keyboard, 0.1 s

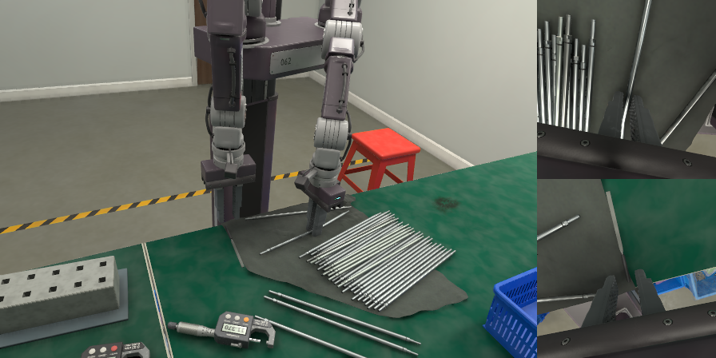R -60 549 677, 0 100 0, -93 0 -37, 26. L 153 595 696, 0 100 0, -54 0 84, 12. Camera 1358, 4 55 84, 100 -6 0

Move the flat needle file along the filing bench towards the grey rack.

L> z9
